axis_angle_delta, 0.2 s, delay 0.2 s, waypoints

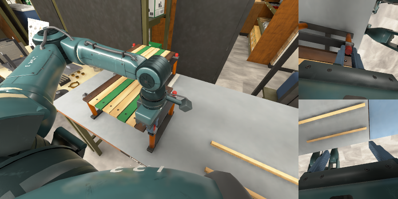R 329 -378 259, 0 0 -100, 0 -100 0, 110. L 303 143 162, 0 0 -100, -100 1 0, 19. Base. Head 30 45. Camera 101 40 513, 62 35 -70, 49 -87 0

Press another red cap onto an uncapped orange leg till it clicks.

right position: 0.0 0.0 0.1
left position: 0.0 0.0 0.1; rotation: 0.88 0.45 0.13 0.2; gripper: 2.9
base: 0.0 0.0 0.0
